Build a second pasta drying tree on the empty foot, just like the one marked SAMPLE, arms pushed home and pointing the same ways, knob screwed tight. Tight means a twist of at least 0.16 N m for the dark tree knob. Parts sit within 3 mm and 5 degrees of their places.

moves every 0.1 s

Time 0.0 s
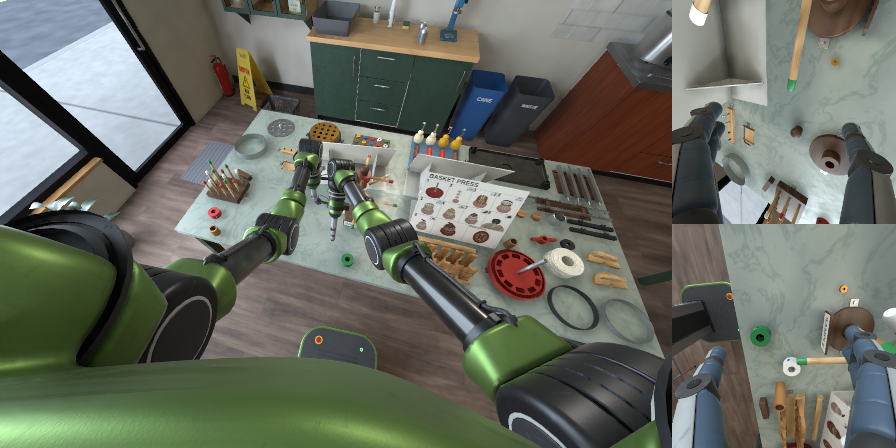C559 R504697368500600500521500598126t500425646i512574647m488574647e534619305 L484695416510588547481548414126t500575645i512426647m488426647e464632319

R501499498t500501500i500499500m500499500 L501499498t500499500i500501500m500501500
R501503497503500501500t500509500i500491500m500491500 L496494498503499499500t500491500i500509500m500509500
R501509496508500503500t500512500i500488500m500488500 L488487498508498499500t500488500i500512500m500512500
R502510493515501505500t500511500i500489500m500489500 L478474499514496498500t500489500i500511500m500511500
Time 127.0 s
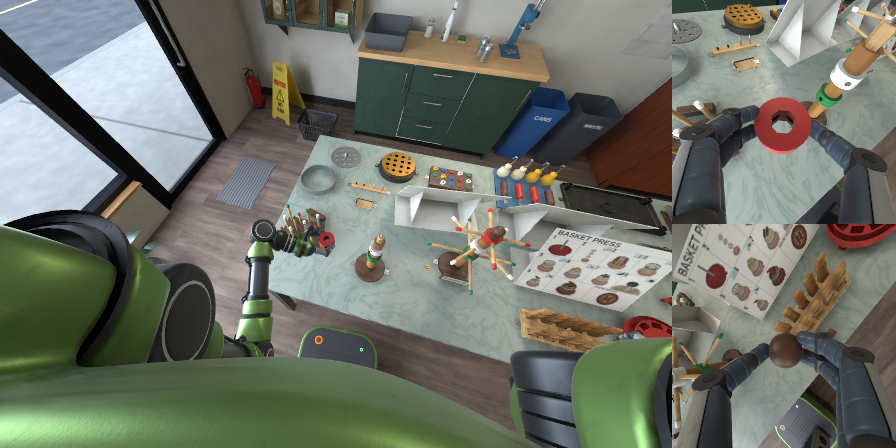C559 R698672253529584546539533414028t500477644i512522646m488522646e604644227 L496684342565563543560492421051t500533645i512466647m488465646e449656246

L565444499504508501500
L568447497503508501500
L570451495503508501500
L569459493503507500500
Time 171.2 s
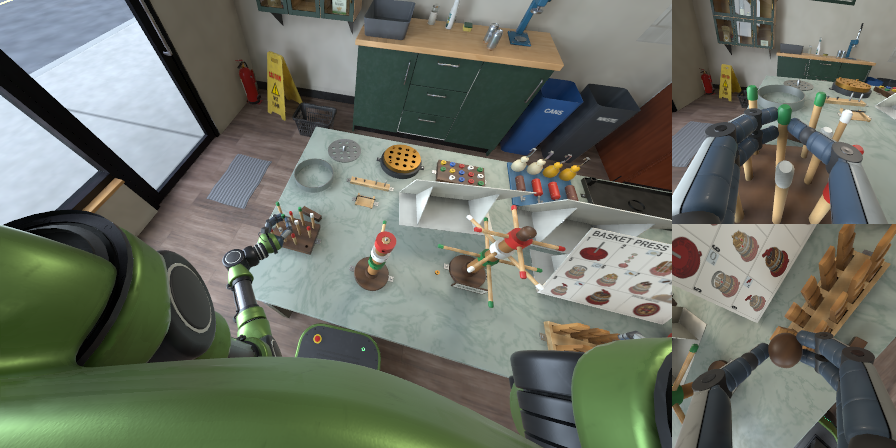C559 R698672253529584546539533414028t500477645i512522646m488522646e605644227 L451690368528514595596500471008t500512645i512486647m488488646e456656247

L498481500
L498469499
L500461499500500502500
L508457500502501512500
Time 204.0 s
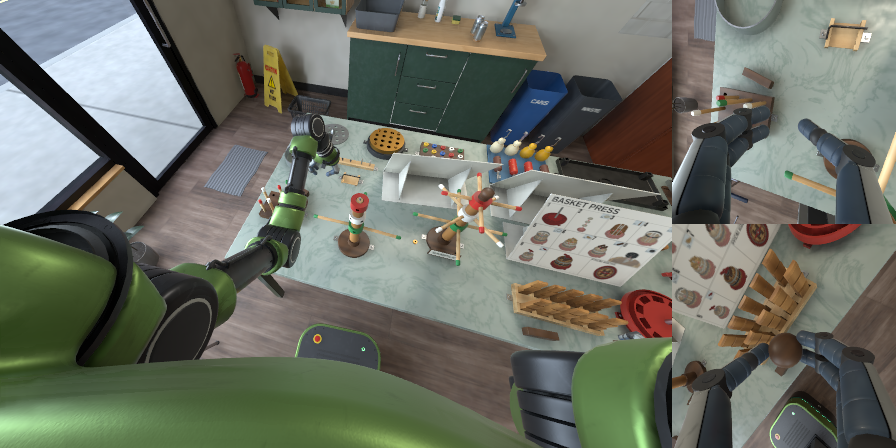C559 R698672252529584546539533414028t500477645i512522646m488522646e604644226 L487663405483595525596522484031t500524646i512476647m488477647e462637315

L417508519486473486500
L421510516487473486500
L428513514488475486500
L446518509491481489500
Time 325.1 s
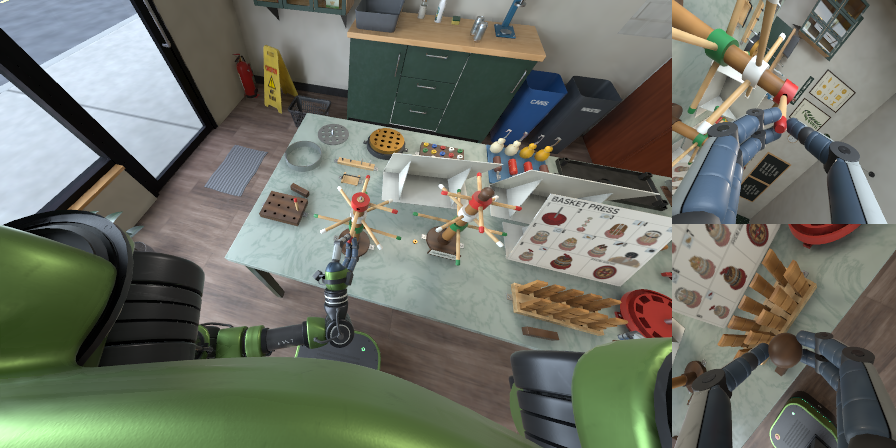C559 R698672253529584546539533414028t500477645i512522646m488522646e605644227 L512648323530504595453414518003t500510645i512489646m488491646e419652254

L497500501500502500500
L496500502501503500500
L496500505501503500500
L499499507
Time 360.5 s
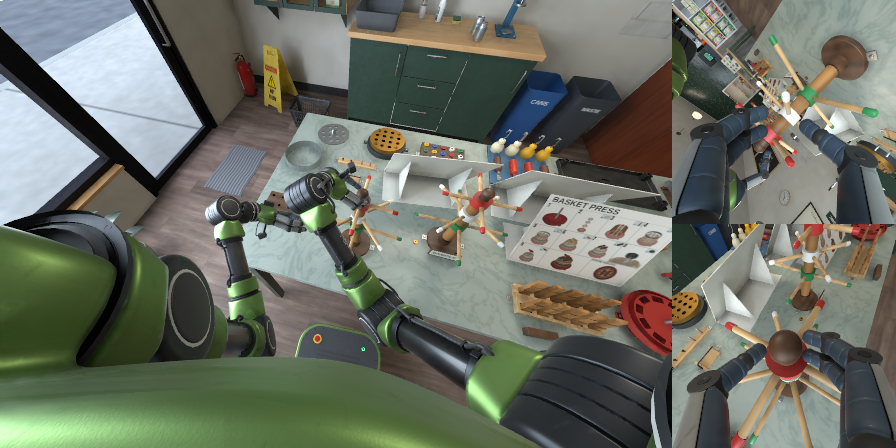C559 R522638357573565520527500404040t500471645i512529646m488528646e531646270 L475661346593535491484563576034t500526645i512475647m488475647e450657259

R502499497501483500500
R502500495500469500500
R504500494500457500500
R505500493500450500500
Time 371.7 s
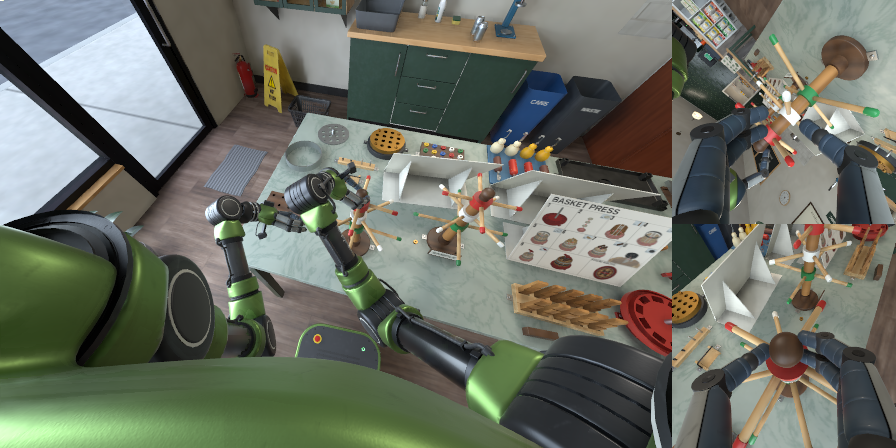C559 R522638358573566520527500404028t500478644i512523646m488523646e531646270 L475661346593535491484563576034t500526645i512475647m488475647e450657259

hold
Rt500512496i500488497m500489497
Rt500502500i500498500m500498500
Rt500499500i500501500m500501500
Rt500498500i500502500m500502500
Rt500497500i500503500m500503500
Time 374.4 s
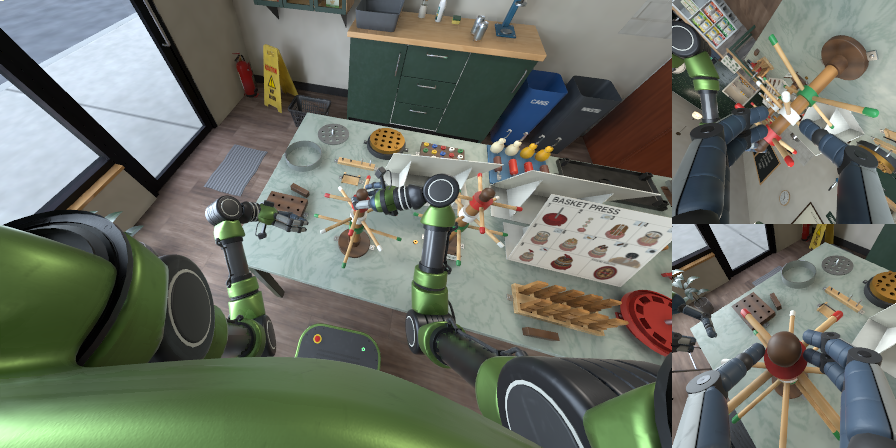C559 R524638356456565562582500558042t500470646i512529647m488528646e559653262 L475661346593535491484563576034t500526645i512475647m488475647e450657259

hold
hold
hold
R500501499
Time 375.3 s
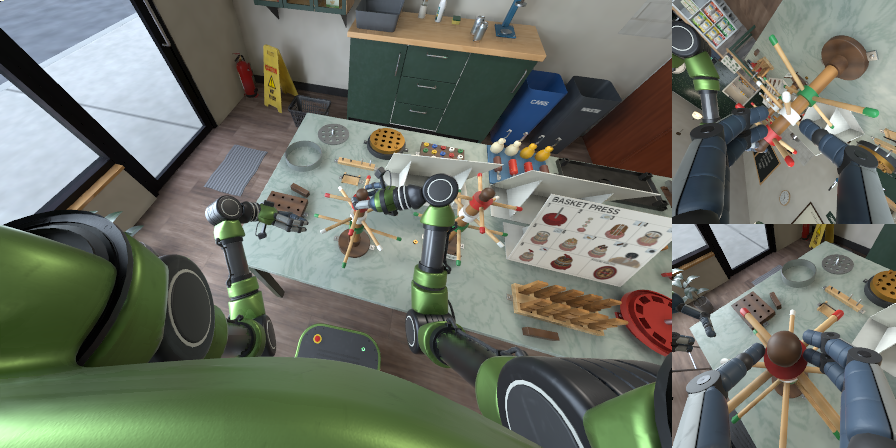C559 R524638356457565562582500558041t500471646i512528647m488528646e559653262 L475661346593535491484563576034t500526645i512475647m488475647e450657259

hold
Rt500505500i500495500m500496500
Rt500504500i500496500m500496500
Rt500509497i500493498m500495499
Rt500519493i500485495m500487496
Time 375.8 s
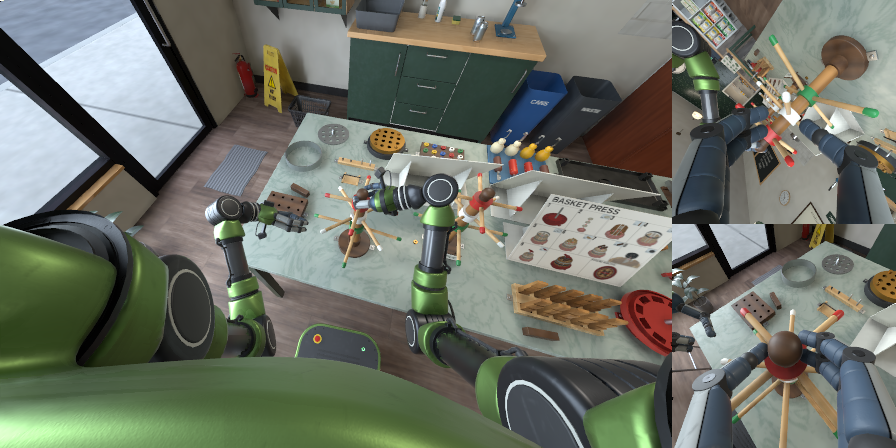C559 R524638356457565562582500558030t500476645i512524647m488523646e559653262 L475661346593535491484563576034t500526645i512475647m488475647e450657259

R499500498500509500500t500524489i500481493m500483494
R497499498500524500500t500520492i500483494m500485495
R496499497499539500500i500482494m500485495
R495499496500549500500
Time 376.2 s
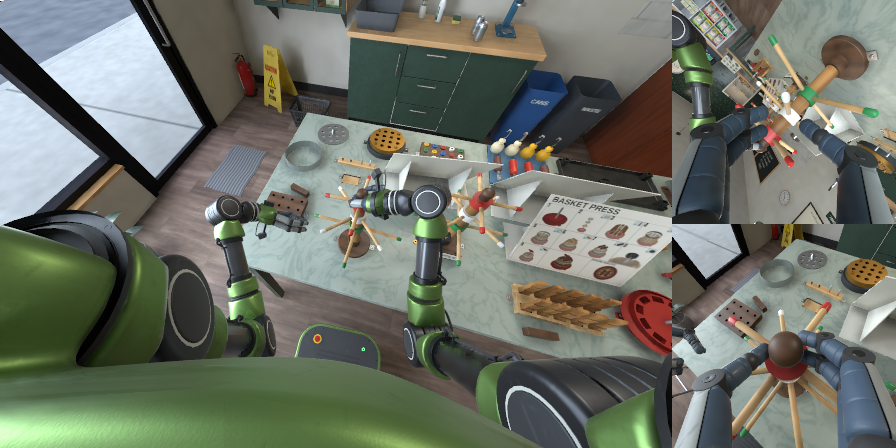C559 R523639357476566571595499532028t500478644i512523646m488522646e557654256 L475661346593535491484563576034t500526645i512475647m488475647e450657259

R495499497500554500500
R495499498501557501500
R495499500501558501500
R494499501502558501500
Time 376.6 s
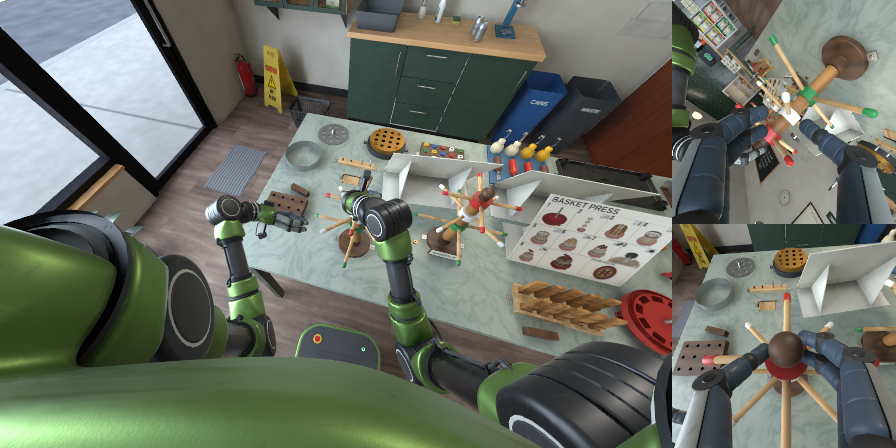C559 R523639357525567570595499468028t500478644i512523646m488522646e553656250 L475661346593535491484563576034t500526645i512475647m488475647e450657259

R494499502502558500500
R494499503502557500500
R495499502502551500500
R496498501501538500500
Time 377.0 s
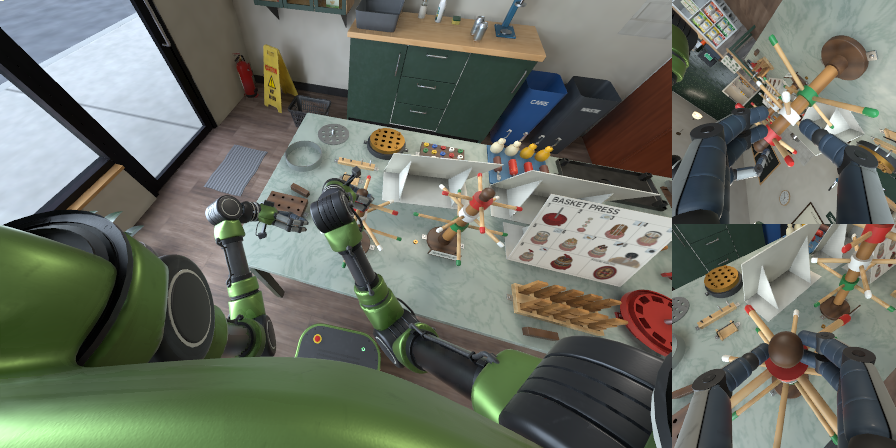C559 R523639357562565543558499418028t500478644i512523646m488522646e541652260 L475661346593535491484563576034t500526645i512475647m488475647e450657259

R498498500501527500500
R500498500501519501500
R500498500501517501500
R500498500501516501500
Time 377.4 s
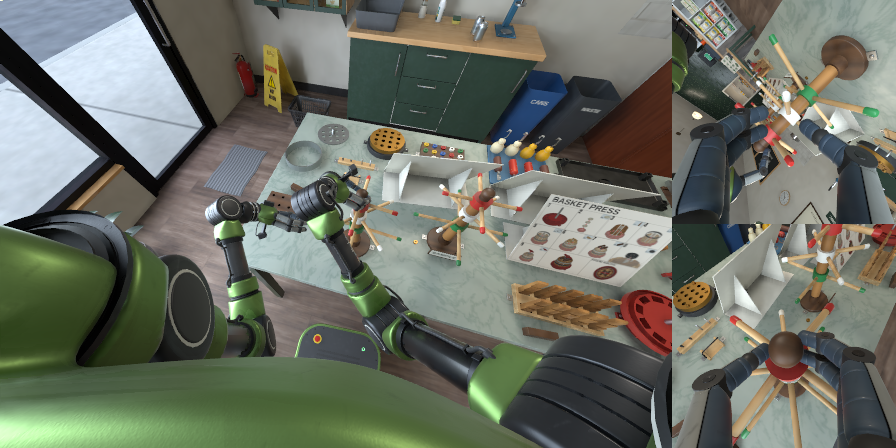C559 R522639357570566527536499407028t500478644i512523646m488522646e534648266 L475661346593535491484563576034t500526645i512475647m488475647e450657259

R499498500501514500500
hold
hold
hold
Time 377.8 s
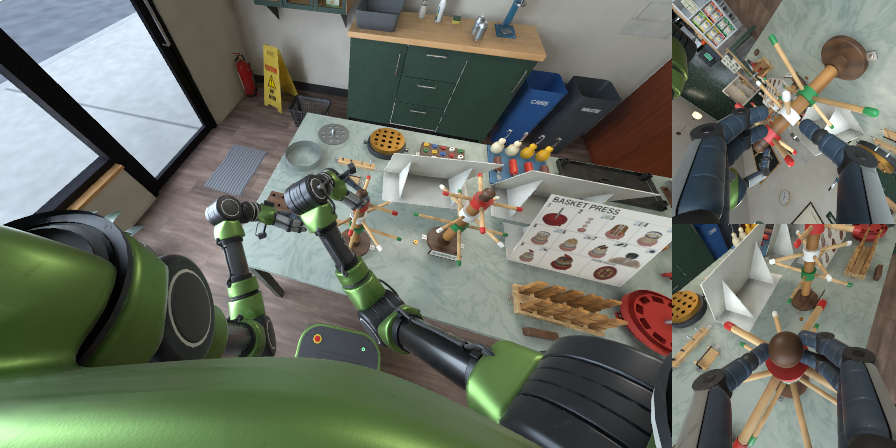C559 R522639357573565520527499404028t500478644i512523646m488522646e531646270 L475661346593535491484563576034t500526645i512475647m488475647e450657259

hold
Rt500510497i500490497m500491498
Rt500501500i500499500m500499500
Rt500499500i500501500m500501500
Rt500498500i500503500m500503500
Rt500497500i500503500m500503500
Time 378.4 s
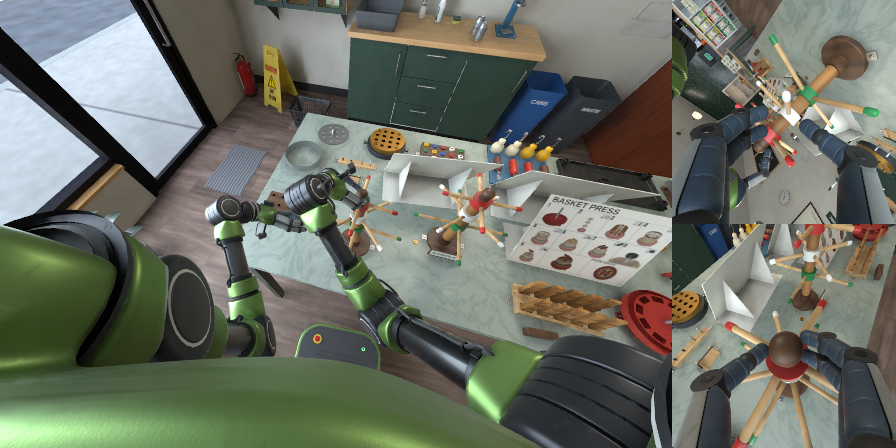C559 R522638358573565521527500404033t500475645i512526647m488525646e531646270 L475661346593535491484563576034t500526645i512475647m488475647e450657259

Ri500503500m500503500
hold
Rt500499500
Rt500498500m500501500
Rt500497500i500501500m500501500
R502500498500494500500m500501500
R502500497500482500500
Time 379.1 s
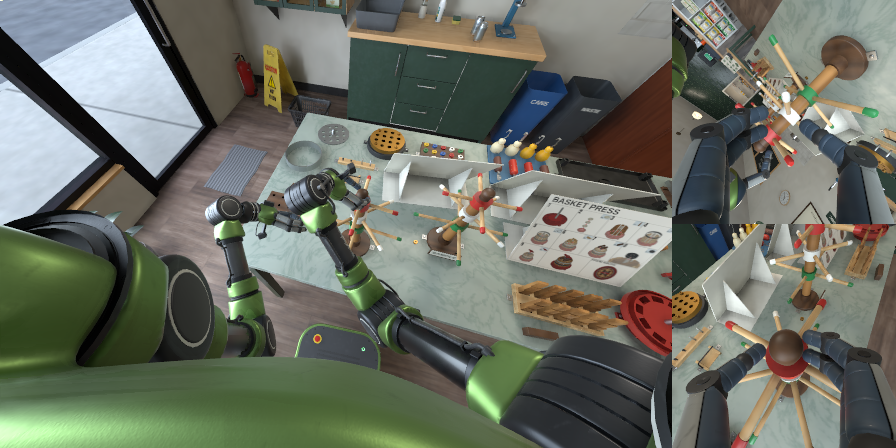C559 R522638358573565522528500404041t500471645i512529647m488528646e532646269 L475661346593535491484563576034t500526645i512475647m488475647e450657259

R503500495500468500500
R504500494500456500500
R506499493500449500500
R506499494500444501500
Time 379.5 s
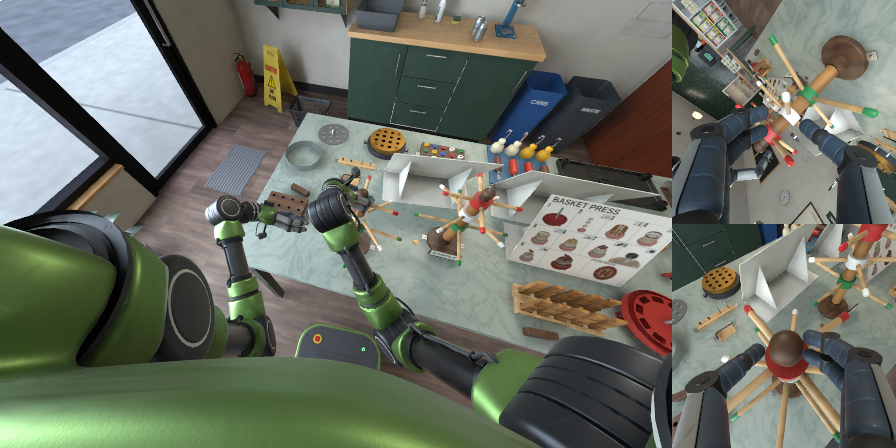C559 R523639357557566550567499425041t500470645i512529647m488528646e542652258 L475661346593535491484563576034t500526645i512475647m488475647e450657259

R506499495500442501500
R506499496500442501500
R506498497501443501500
R505498498501443501500
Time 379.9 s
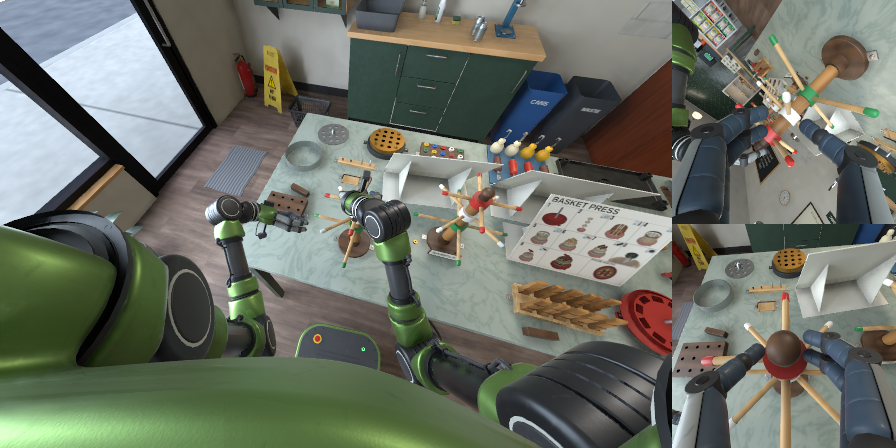C559 R523639357514566574598499483042t500470645i512529647m488528646e553656248 L475661346593535491484563576034t500526645i512475647m488475647e450657259

R505498499501444501500
R505498500500447501500
R506498501500452501500
R505498501500465501500
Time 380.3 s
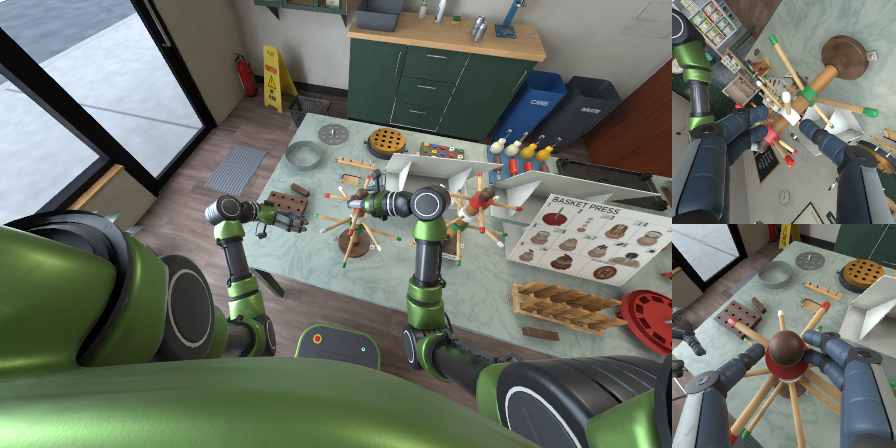C559 R523638356468565569590500543042t500470645i512529647m488528646e558654257 L475661346593535491484563576034t500526645i512475647m488475647e450657259

R504499500
R502500499499492500500
R501500498
hold
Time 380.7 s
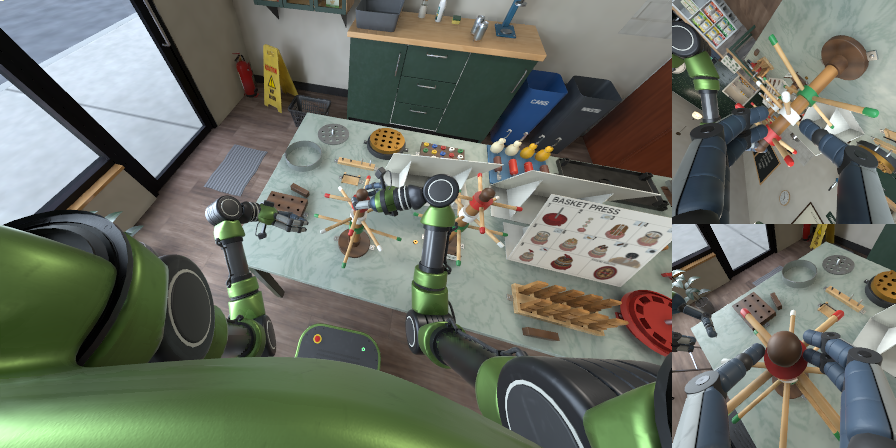C559 R524638356456565562581500558042t500470645i512529647m488528646e559653262 L475661346593535491484563576034t500526645i512475647m488475647e450657259

hold
Rt500504501i500495500m500496501
hold
Rt500504500i500495500m500495500
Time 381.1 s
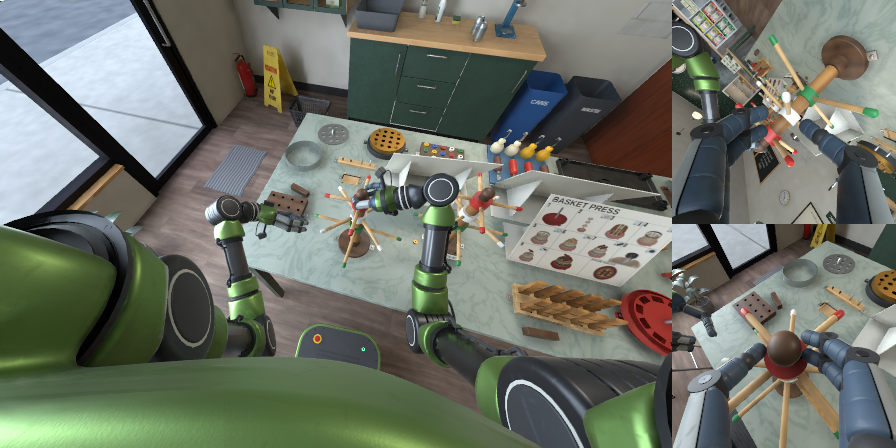C559 R524638356456565561581500558036t500473646i512526647m488526647e559653262 L475661346593535491484563576034t500526645i512475647m488475647e450657259

Ri500498499m500498499
Rt500510497i500492498m500492498
Rt500520493i500485495m500485495
Rt500527488i500478492m500479492
Rt500524490i500480493m500481493
R500499498500505500500t500522491m500482494
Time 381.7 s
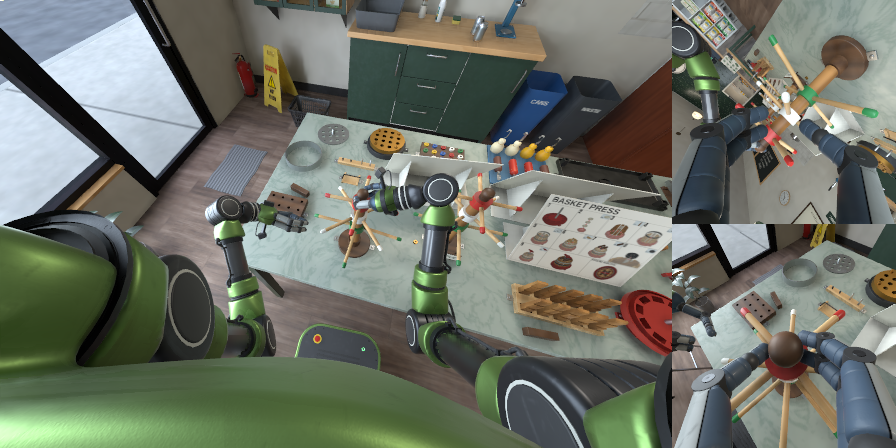C559 R524639356456565561581500558027t500478644i512523646m488521646e559653262 L475661346593535491484563576034t500526645i512475647m488475647e450657259

R498499498500519500500t500521492
R496499497500534500500i500481494m500483494
R495499496500546500500t500520492
R495499497500552500500m500484495
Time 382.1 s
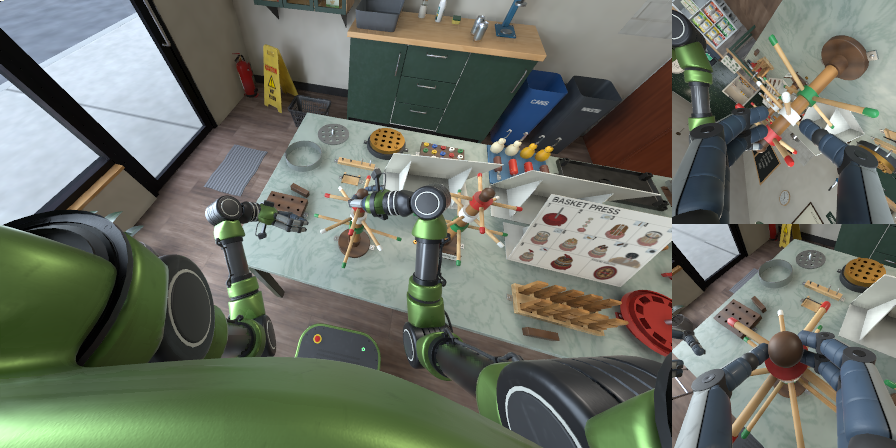C559 R523639357477566572595500530027t500478644i512523646m488521646e557655254 L475661346593535491484563576034t500526645i512475647m488475647e450657259

R495499498500555500500
R495500500501557500500t500519493i500482495
R494500501502558500500
R494499502502559500500
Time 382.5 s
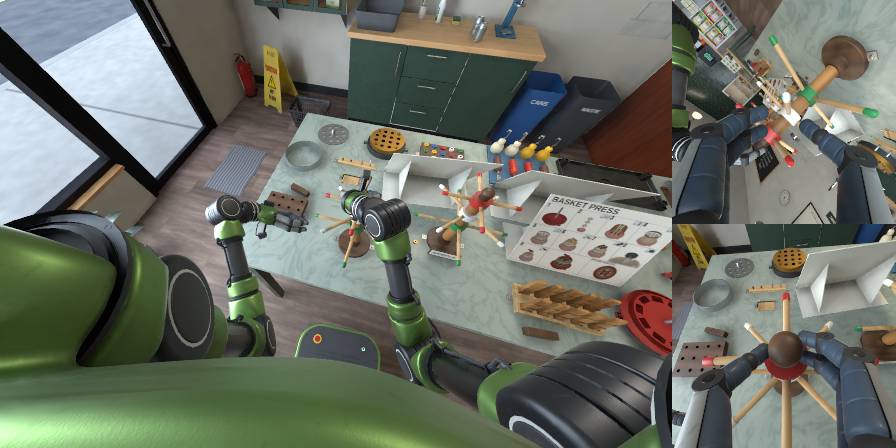C559 R523639357526566570594499467027t500478644i512523646m488521646e552655250 L475661346593535491484563576034t500526645i512475647m488475647e450657259

R494499502502558500500t500518493i500483494m500485495
R495499503501557500500
R496499502501554500500
R497499502501548500500t500517494i500484495m500486495
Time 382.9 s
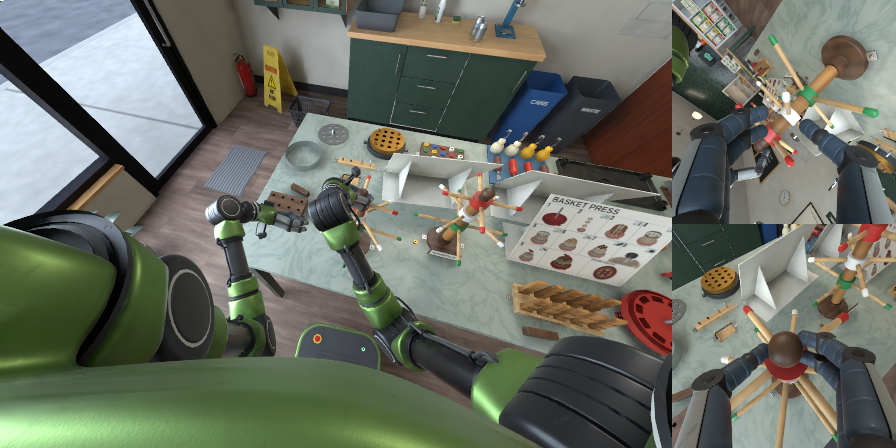C559 R522639358564566540554499416028t500478644i512523646m488521646e538650262 L475661346593535491484563576034t500526645i512475647m488475647e450657259

R498498501501534500500
Rt500518494m500485495
hold
hold
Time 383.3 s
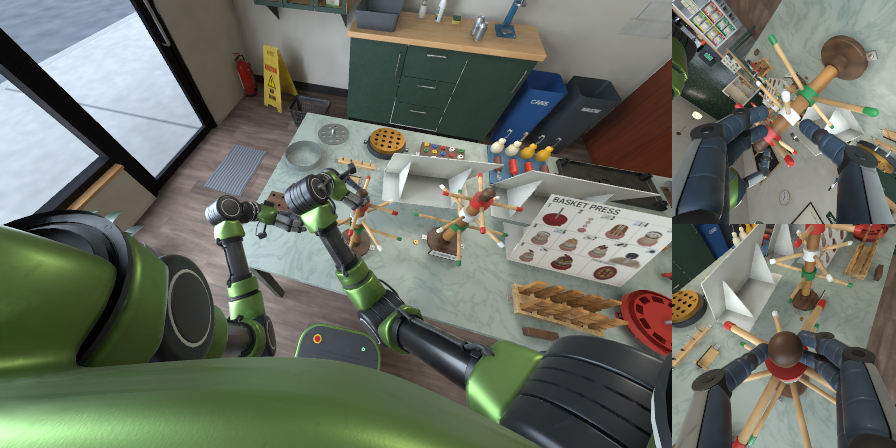C559 R522639357573565520527499404028t500477644i512523646m488521646e531646270 L475661346593535491484563576034t500526645i512475647m488475647e450657259

hold
hold
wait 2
R501498498
R501497498
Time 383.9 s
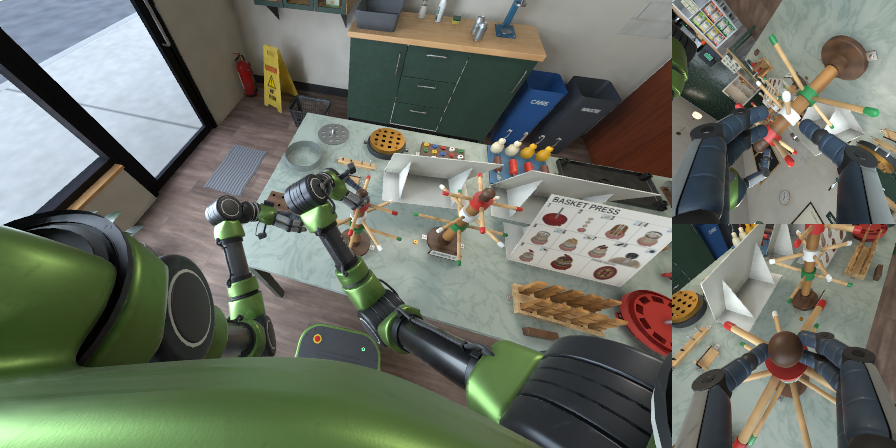C559 R522638357573565520527499404028t500477644i512523646m488521646e531646270 L475661346593535491484563576034t500526645i512475647m488475647e450657259

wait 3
Rt500517494m500486495
hold
Rt500509498i500492498m500493498
Rt500501500i500499500m500499500
Rt500499500i500501500m500501500
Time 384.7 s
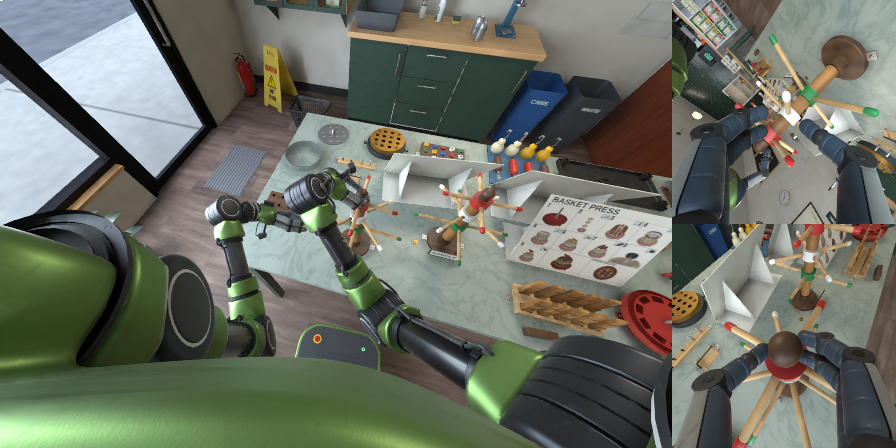C559 R522638357573565520527499404030t500476645i512524647m488522646e531646270 L475661346593535491484563576034t500526645i512475647m488475647e450657259

Rt500498500i500503500m500503500
Rt500497500i500504500m500504500
Rt500497500
Rm500503500
Rt500498500
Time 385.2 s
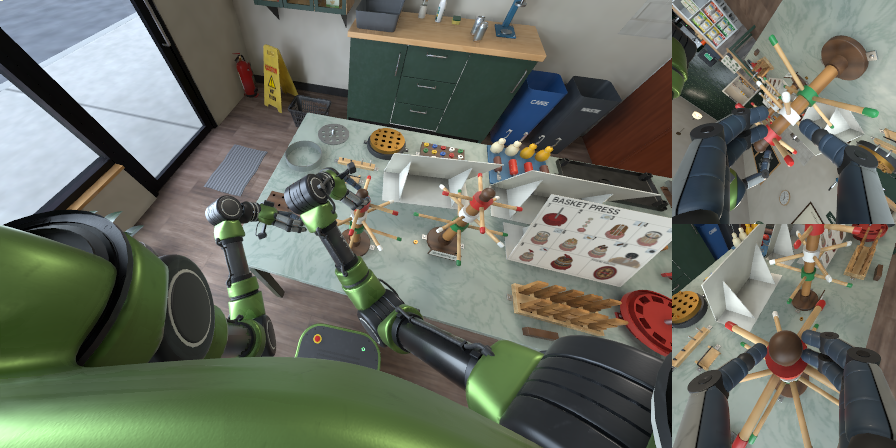C559 R522638357573565520527500404038t500472645i512528647m488527646e531646270 L475661346593535491484563576034t500526645i512475647m488475647e450657259

Ri500501500m500502500
Rt500498500
R501500498501493500500
R501500496500481500500m500501500
R503500495500466500500
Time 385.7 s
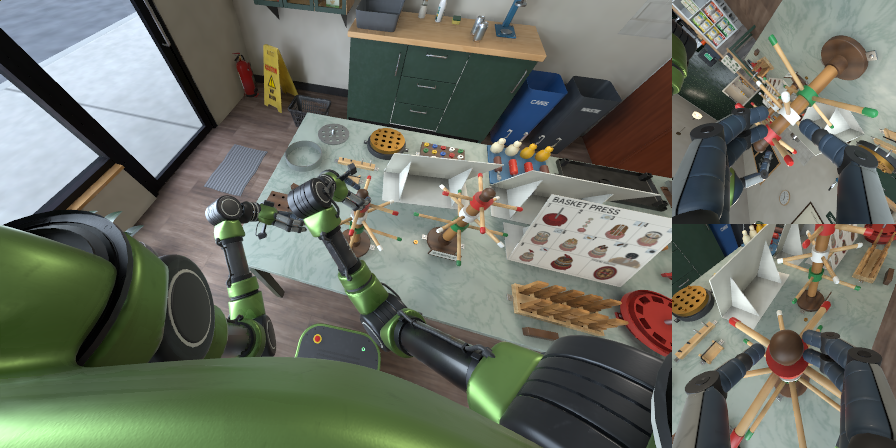C559 R522638357570565529539499408042t500470645i512528647m488529646e533647268 L475661346593535491484563576034t500526645i512475647m488475647e450657259

R504500494500455500500
R506499494500448501500
R506499494500444501500
R506499495500443501500
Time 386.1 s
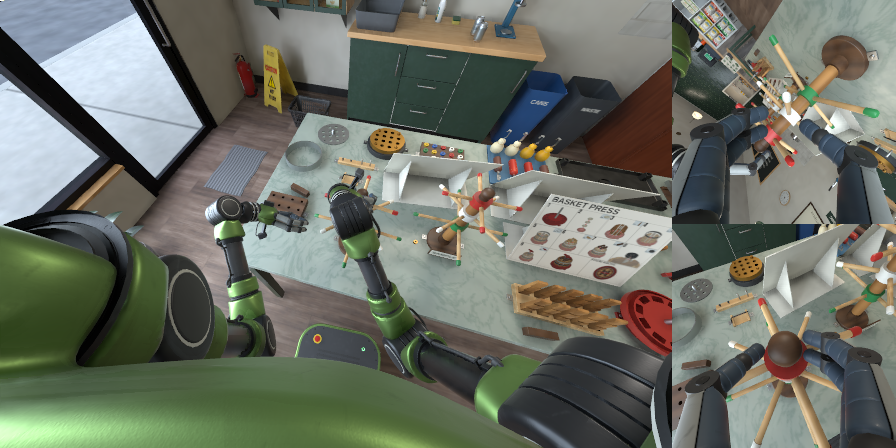C559 R523638357541566563584499446042t500470645i512529647m488529646e546654255 L475661346593535491484563576034t500526645i512475647m488475647e450657259

R506499496501442501500
R506499497501443501500
R506498498501443501500
R505498499500444501500
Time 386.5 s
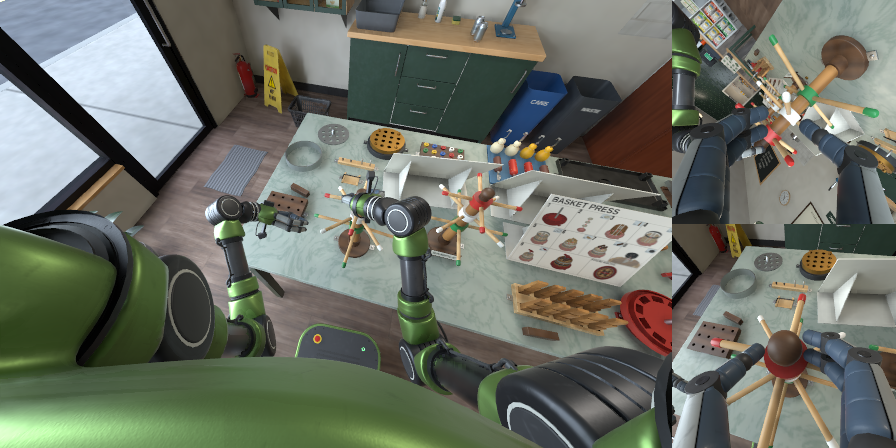C559 R523638356494566575600499509042t500470645i512529647m488529646e555656249 L475661346593535491484563576034t500526645i512475647m488475647e450657259

R505498500500448501500
R506498501500453501500
R505498500500467501500
R504499500500481500500
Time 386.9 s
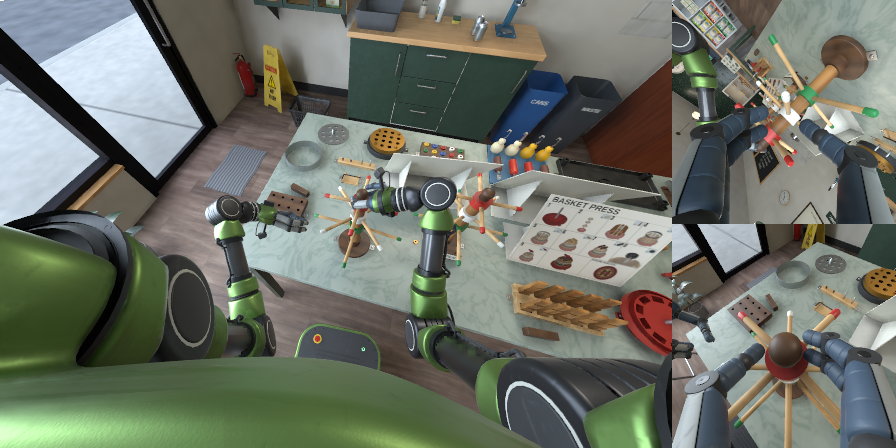C559 R524638356458565564584500555042t500470645i512529647m488529646e559653260 L475661346593535491483563576034t500526645i512475647m488475647e450657259

hold
hold
hold
hold
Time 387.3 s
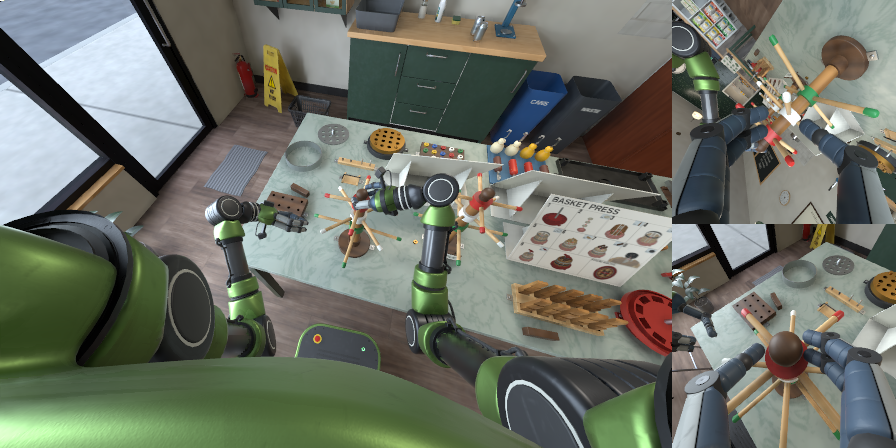C559 R524638356456565562581500558042t500470645i512529647m488529646e559653262 L475661346593535491484563576034t500526645i512475647m488475647e450657259

hold
hold
R500501499
R500501499
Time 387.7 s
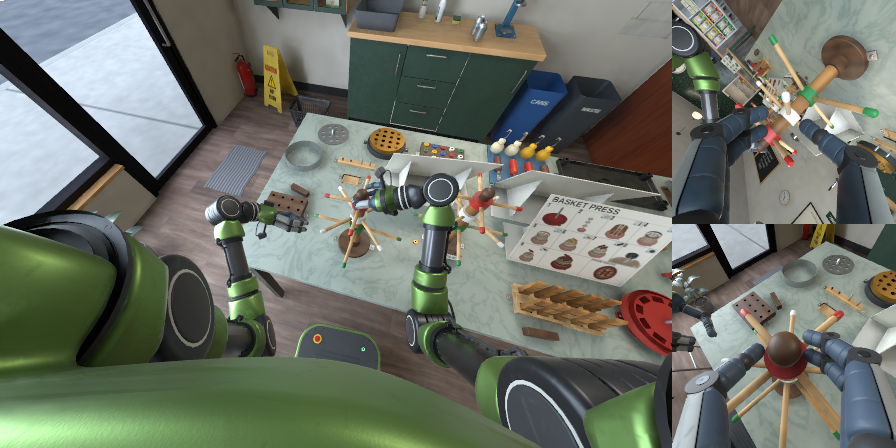C559 R524638356456565562582500558042t500470645i512529647m488529646e559653262 L475661346593535491484563576034t500526645i512475647m488475647e450657259

hold
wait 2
Rt500504500i500495500m500495500
hold
Rt500504500i500495500
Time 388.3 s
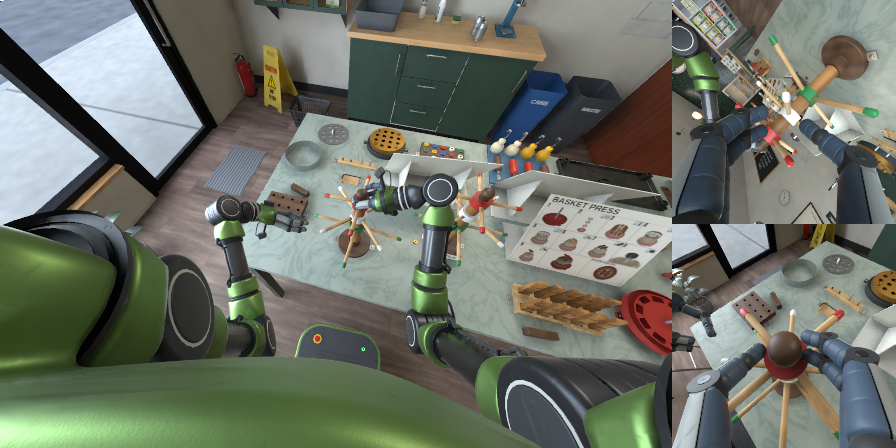C559 R524638356456565562582500558036t500473645i512525647m488526646e559653262 L475661346593535491484563576034t500526645i512475647m488475647e450657259

Rt500504500i500496500m500496500
Rm500498500
Rt500513495i500489496m500490497
Rt500523490i500481493m500482494
Rt500524489i500479492m500481493
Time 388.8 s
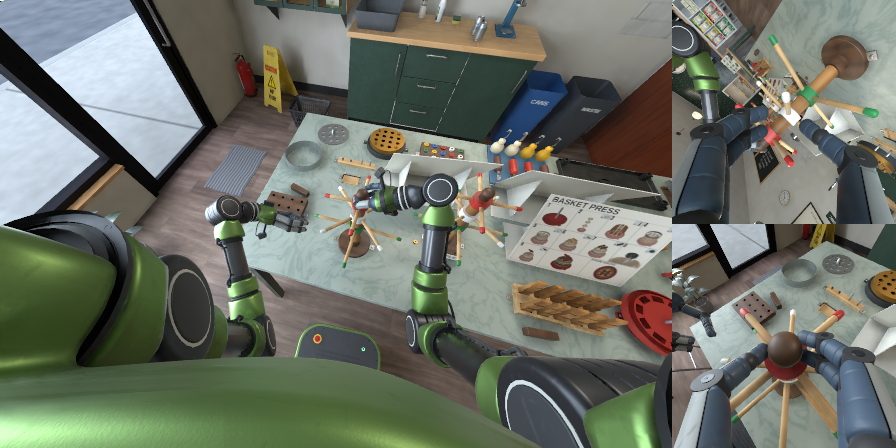C559 R524639356456565562582500558029t500477644i512523646m488522646e559653262 L475661346593535491484563576034t500526645i512475647m488475647e450657259

R500499498500506500500i500479492m500481493
R498499498499520500500t500523491
R496499497499535500500i500478492m500480493
R495499496500547500500
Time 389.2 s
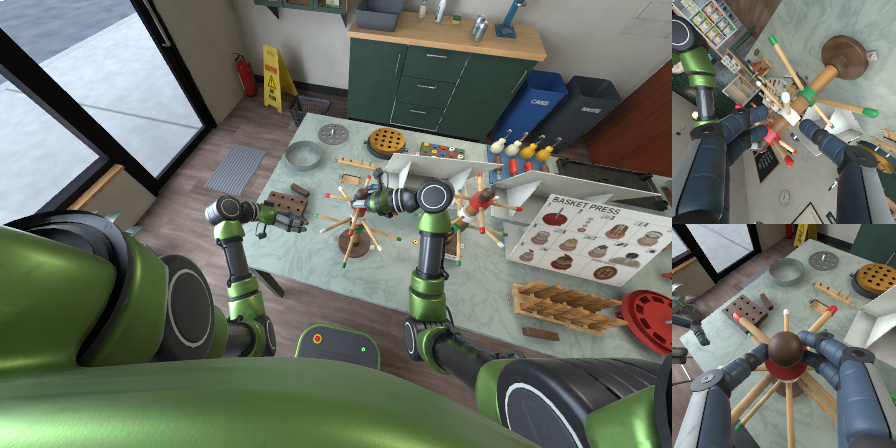C559 R523639357469566568591499542028t500478644i512523646m488522646e557654257 L475661346593535491484563576034t500526645i512475647m488475647e450657259

R495500496501552500500
R495500498501556501500
R495499500501557501500
R494499501501559501500
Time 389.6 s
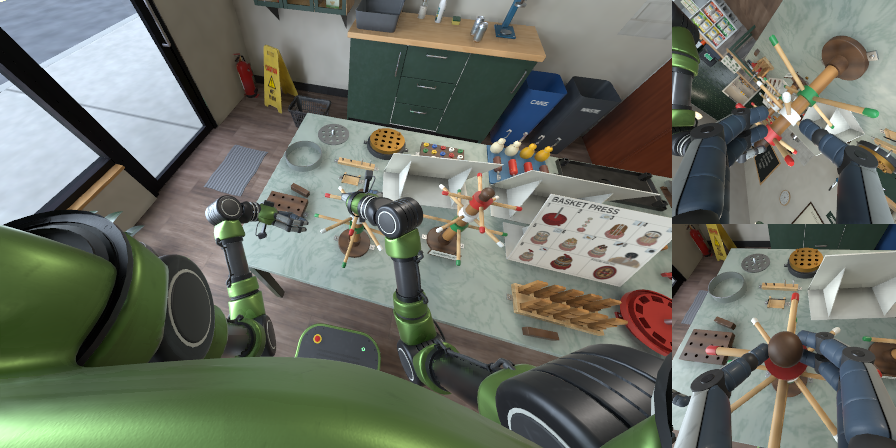C559 R523639357515567573598499481028t500478644i512522646m488522646e553656250 L475661346593535491484563576034t500526645i512475647m488475647e450657260

R494499502502559500500
R494499502502558500500
R495499502502556500500
R496499503502553500500
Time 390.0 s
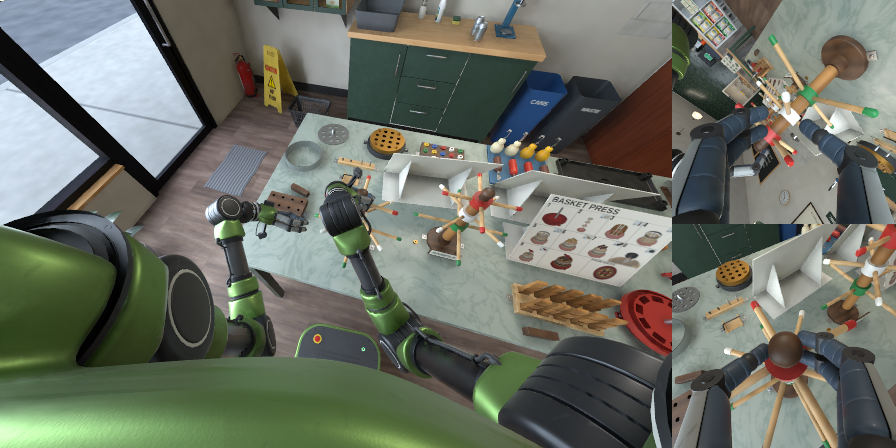C559 R523639357558566548565498424028t500478644i512522646m488522646e542652259 L475661346593535491484563576034t500526645i512475647m488475647e450657259

R497498503502547500500
R498498501501532500500t500522492m500481494
hold
hold
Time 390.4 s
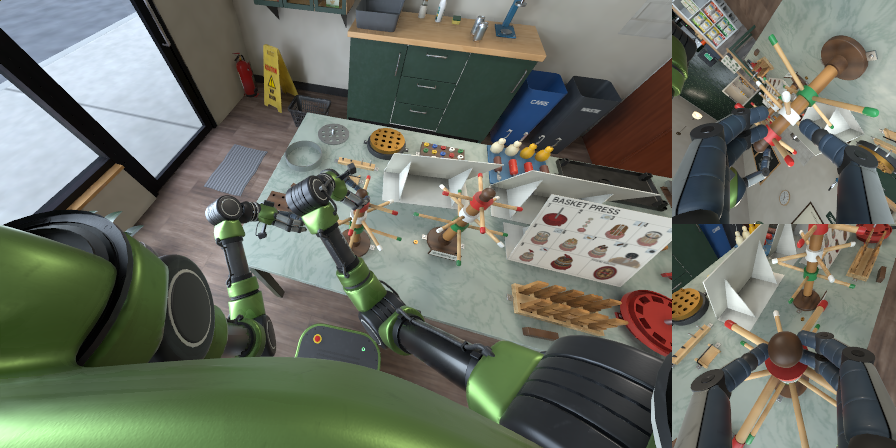C559 R522639357573565521529499404028t500477644i512522646m488522646e532646269 L475661346593535491484563576034t500526645i512475647m488475647e450657259

Ri500480493m500482494
Rt500521492
Ri500481493m500483494
Rt500520492
hold
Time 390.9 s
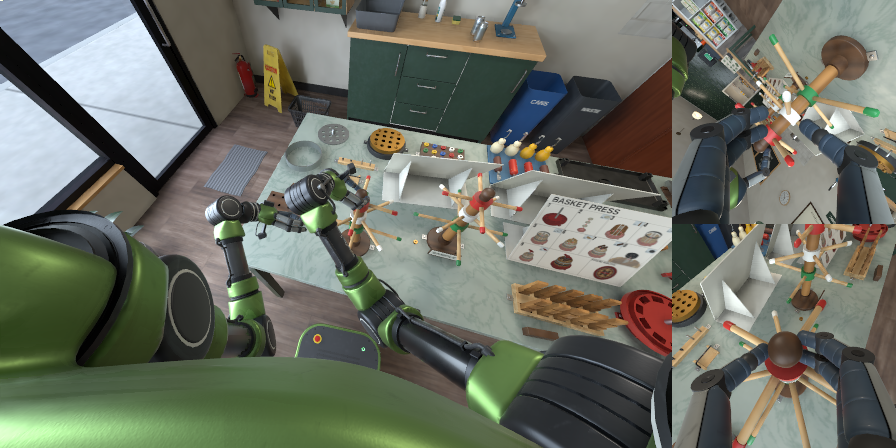C559 R522639357573565520528499404028t500477644i512522646m488522646e531646270 L475661346593535491484563576034t500526645i512475647m488475647e450657259

R501497499
hold
hold
hold
hold
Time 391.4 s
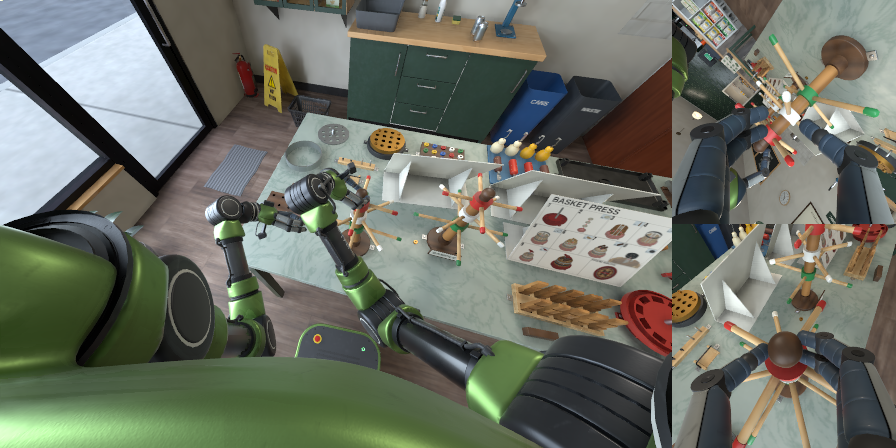C559 R522638357573565520528499404029t500476644i512523646m488522646e531646270 L475661346593535491484563576034t500526645i512475647m488475647e450657259

Rt500519493i500482494m500484495
Rt500509497i500491497m500492498
Rt500499500i500500501m500500501
Rt500498500i500502500m500502500
Rt500498500i500503500m500503500
Rt500497500i500503499m500503499
Rt500498500
Rt500499500
